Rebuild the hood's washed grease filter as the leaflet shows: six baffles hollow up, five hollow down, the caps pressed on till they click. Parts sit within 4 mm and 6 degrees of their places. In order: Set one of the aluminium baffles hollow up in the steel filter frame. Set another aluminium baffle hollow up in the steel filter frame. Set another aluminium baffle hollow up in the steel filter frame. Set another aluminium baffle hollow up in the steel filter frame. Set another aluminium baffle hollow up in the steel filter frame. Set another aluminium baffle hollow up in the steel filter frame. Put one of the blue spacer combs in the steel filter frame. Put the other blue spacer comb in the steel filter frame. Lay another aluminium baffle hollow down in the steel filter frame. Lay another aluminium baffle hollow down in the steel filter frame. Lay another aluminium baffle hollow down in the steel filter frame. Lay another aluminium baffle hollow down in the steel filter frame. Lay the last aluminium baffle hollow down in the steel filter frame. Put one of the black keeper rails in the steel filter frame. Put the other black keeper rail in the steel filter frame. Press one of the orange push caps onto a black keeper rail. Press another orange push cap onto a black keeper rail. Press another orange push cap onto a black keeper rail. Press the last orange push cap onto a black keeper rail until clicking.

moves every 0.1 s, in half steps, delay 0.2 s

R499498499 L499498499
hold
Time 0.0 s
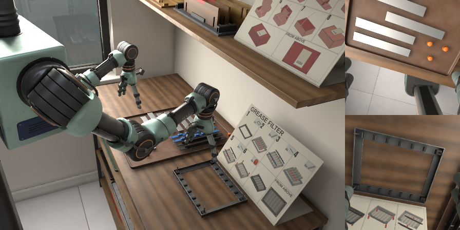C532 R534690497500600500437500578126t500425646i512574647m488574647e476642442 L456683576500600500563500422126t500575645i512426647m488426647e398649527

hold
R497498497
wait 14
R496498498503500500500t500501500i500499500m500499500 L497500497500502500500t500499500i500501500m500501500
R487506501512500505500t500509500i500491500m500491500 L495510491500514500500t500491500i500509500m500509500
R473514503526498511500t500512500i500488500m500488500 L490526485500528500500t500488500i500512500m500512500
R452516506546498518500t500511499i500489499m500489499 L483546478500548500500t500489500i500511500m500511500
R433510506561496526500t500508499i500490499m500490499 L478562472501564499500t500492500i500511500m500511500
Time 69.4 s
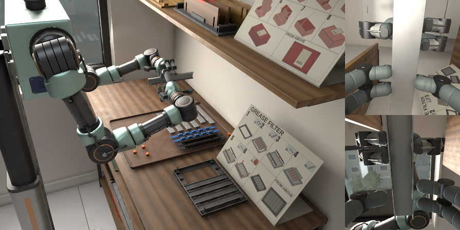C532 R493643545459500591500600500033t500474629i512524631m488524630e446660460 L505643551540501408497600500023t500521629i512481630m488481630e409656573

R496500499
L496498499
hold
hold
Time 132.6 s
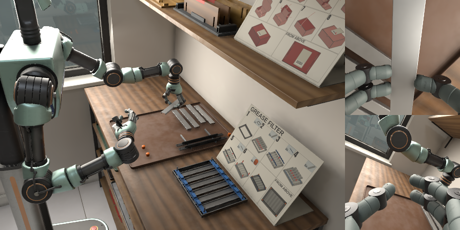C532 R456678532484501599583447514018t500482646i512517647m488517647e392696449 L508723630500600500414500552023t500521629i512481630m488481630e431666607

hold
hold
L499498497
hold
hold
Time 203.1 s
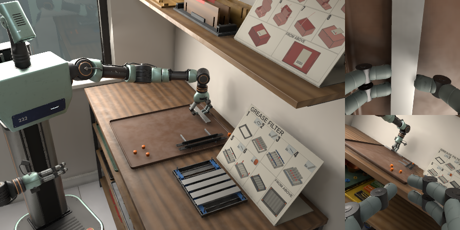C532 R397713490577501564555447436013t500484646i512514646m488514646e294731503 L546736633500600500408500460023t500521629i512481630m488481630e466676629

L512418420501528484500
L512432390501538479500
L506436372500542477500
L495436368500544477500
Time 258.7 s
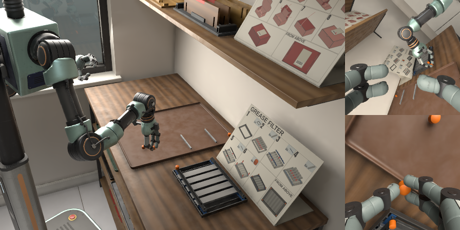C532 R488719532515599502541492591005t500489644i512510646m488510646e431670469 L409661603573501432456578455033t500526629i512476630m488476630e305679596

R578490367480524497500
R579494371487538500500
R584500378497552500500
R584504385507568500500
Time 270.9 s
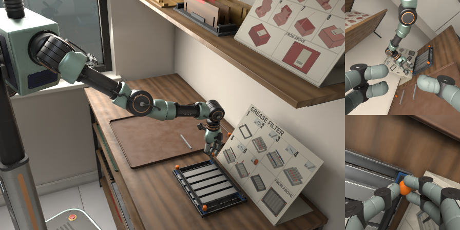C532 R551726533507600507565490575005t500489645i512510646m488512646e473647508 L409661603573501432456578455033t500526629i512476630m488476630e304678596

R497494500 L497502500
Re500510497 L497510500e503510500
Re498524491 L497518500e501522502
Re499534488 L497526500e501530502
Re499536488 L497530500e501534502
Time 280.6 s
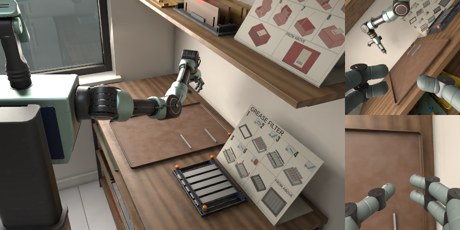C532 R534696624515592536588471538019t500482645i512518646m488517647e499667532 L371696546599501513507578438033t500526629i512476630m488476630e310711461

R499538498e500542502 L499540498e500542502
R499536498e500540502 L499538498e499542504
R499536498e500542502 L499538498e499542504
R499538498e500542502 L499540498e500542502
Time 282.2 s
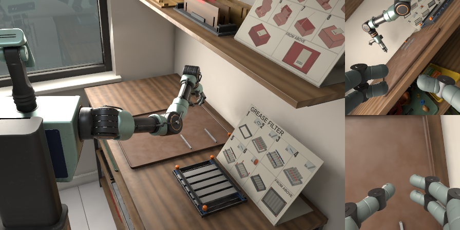C532 R542713619521592534595472516019t500482645i512518646m488517647e503686529 L371713546599501513507578438033t500526629i512476630m488476630e310731461

R608496409517596508500
R606496402518596502500
R600496403516594500500
R576496422515574499500
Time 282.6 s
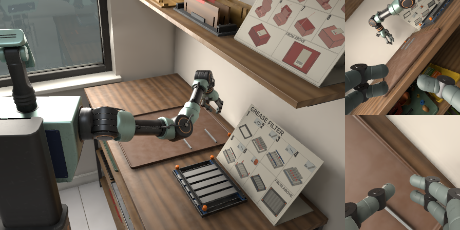C532 R563713603534590526588479457019t500482645i512518646m488517647e511683519 L371713546599502513507578438033t500526629i512476630m488476630e310731461

R555498443511554498500
R527498472505528497500
R507498489
hold
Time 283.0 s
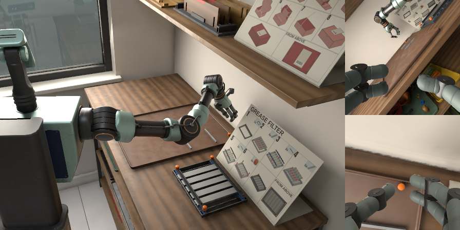C532 R578712588545588515557484419019t500482645i512518646m488517647e517679510 L371713546599502513507578438033t500526629i512476630m488476630e310731461

R497498497
R499502498
R499520498
R499542498
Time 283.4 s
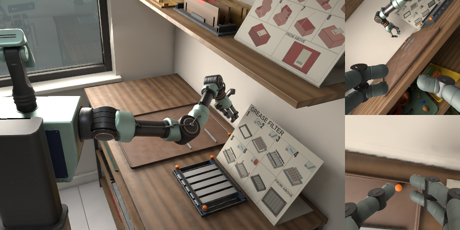C532 R579712588546588514556484418019t500482645i512518646m488517647e517679509 L371713546599501513507578438033t500526629i512476630m488476630e310731461

R499566498
R500580498
R500572498500500500500
R499554498
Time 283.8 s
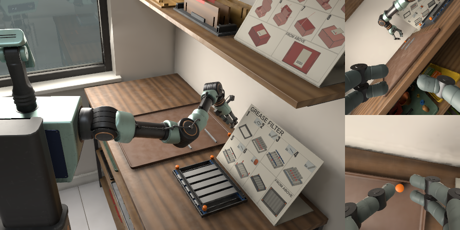C532 R579723588546588514556484419019t500482645i512518646m488517647e517682509 L371713546599502513507578438033t500526629i512476630m488476630e310731461

R499534498
R497522497
R499508498
hold
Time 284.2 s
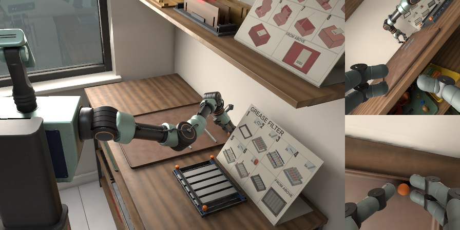C532 R579735588546588514556484419019t500482645i512518646m488517647e514686509 L371713546599501513507578438033t500526629i512476630m488476630e310731461

Rt500499501
hold
Rt500503501i500496500m500495500
Rt500504500
R499500498t500505500i500495500m500494500
Rt500505500i500495500m500494500
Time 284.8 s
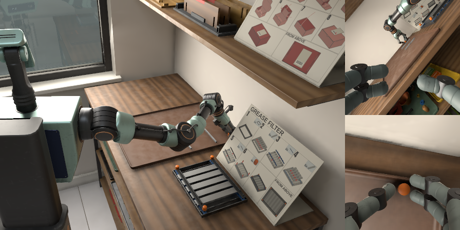C532 R579735588546588514556484419017t500483645i512517646m488517647e514687509 L371713546599501513507578438033t500526629i512476630m488476630e310731461

Rt500505500i500495500m500494500
Rt500499500i500495500m500499499
Rt500499499i500495500
Ri500495500
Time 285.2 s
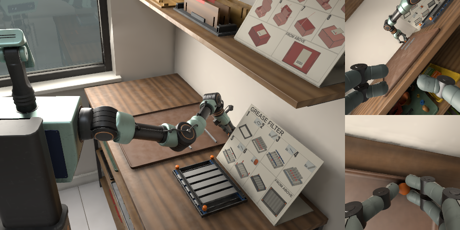C532 R579735587546588514556484419007t500487646i512511647m488513648e514687509 L371713546599501513507578438033t500526629i512476630m488476630e310731461

Rt500501499i500498500
Rt500505499m500496499
Rt500506498i500500499
Rm500496499
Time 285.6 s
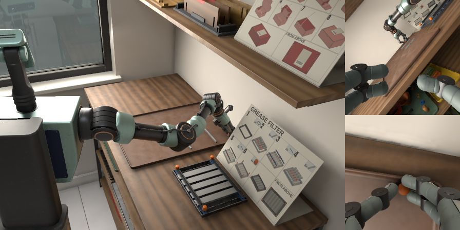C532 R579735587546588514556484419007t500486645i512507646m488513647e514687509 L371713546599501513507578438033t500526629i512476630m488476630e310731461

Rt500504499i500498499
Rt500503499
R498500500
Ri500499500
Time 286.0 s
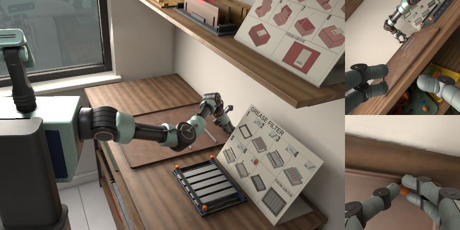C532 R579735587546588514556484419005t500488645i512507646m488513647e514687509 L371713546599501513507578438033t500526629i512476630m488476630e310731461

hold
R490502500
R482502500
R467502498
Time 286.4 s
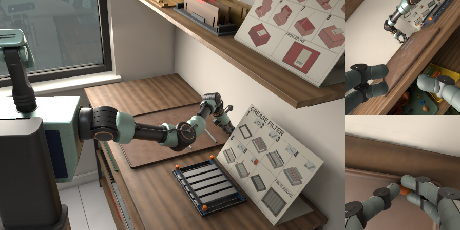C532 R579735588546588514556484419004t500488645i512506646m488513647e514687510 L371713546599501513507578438033t500526629i512476630m488476630e310731461

R455502497
R450502496
R451502497
R453502497
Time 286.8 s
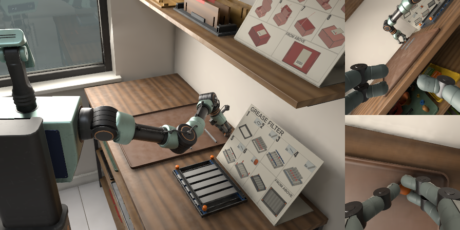C532 R573735588547587514556484419004t500488645i512506646m488513647e515688506 L371713546599501513507578438033t500526629i512476630m488476630e310731461

R459502498
R472502497
R484502498
hold
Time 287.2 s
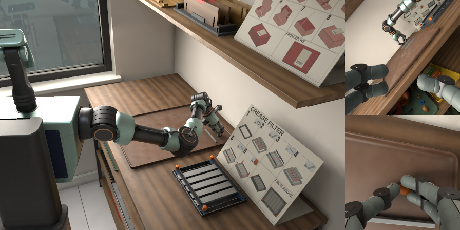C532 R564735588547587514556484419004t500488645i512506646m488513647e516688502 L371713546599501513507578438033t500526629i512476630m488476630e310731461

hold
hold
R499498498500500500500
hold
hold
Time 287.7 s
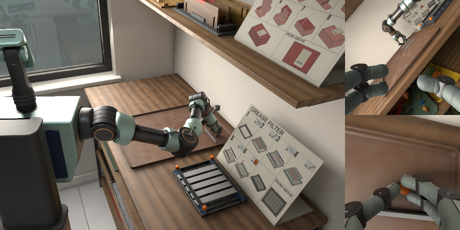C532 R563735587546587514556483419004t500488645i512506646m488513647e516688502 L371713546599501513507578438033t500526629i512476630m488476630e310731461

hold
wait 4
Rt500502500
R496500499t500501500m500499500
Rt500499500i500501500m500501500
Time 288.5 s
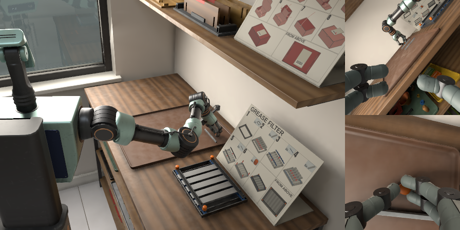C532 R563735587546587514556483419004t500488645i512506646m488513647e516688502 L371713546599501513507578438033t500526629i512476630m488476630e310731461

R496502499t500498500i500503500m500503500
Rt500496500i500504500m500504500
Rt500495499i500507500m500505500
R499500498t500494500i500511501m500506500
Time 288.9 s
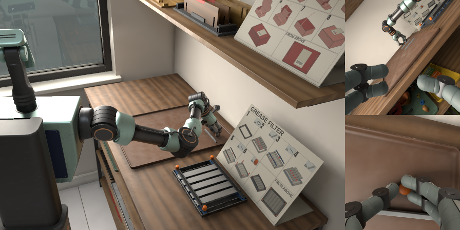C532 R563735588547587514556483419008t500486645i512508646m488514646e516689502 L371713546599501513507578438033t500526629i512476630m488476630e310731461

R499500498500500502500t500494501i500508501
Rt500494501m500504500
Rt500494501m500499500
Rt500494501
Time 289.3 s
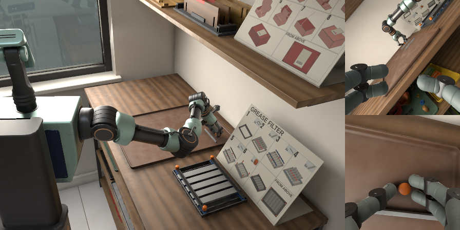C532 R563735587546588514556484419018t500483644i512517646m488520646e516688502 L371713546599501513507578438033t500526629i512476630m488476630e310731461

Rt500494502
Rm500498500
R498496500502502500500m500499500
R498488500
R498468500500500500500
R499442498t500502500
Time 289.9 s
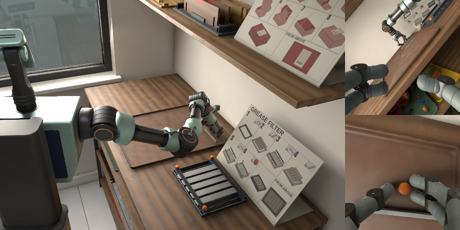C532 R563735587546588514555484418021t500479645i512517646m488518646e516688502 L371713546599501513507578438033t500526629i512476630m488476630e310731461

R499414496t500504499
R499404496t500504499
R499418498
R498444500
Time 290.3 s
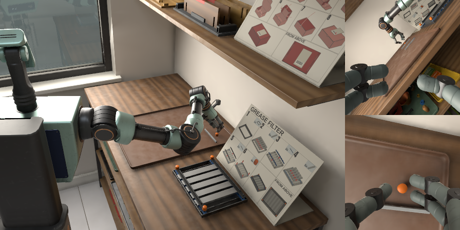C532 R563722587546588514555484418021t500479646i512517646m488518646e519681502 L371713546599501513507578438033t500526629i512476630m488476630e310731461

R499470498t500501500
R499488498
hold
hold
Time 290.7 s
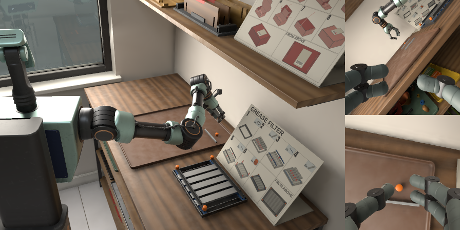C532 R563713588546588514556484418020t500481645i512517646m488518646e520679503 L371713546599501513507578438033t500526629i512476630m488476630e310731461

R516488502493486502500
R534478504486468507500
R540480506479452511500
R536490503474442514500
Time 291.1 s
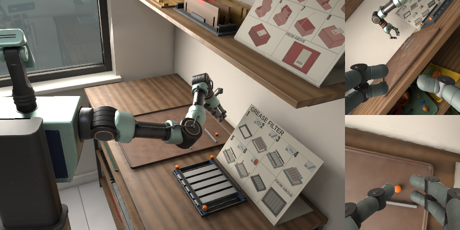C532 R565711588543589514561482423019t500481645i512517646m488518646e519679504 L371713546599501513507578438033t500526629i512476630m488476630e310731461

R522506501471432518500
R505524497469428519500
R485540492471428520500
R472548489474428523500
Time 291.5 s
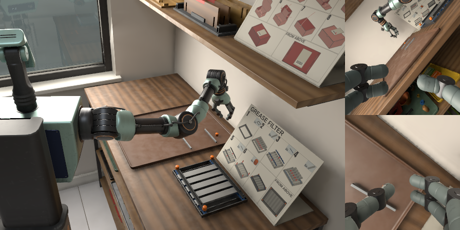C532 R571712589526596512590481460019t500481645i512517646m488518646e515677516 L371713546599502513507578438033t500526629i512476630m488476630e310731461

R467544490481440520500
R469536492486454517500
R478520497491472512500
R488506497
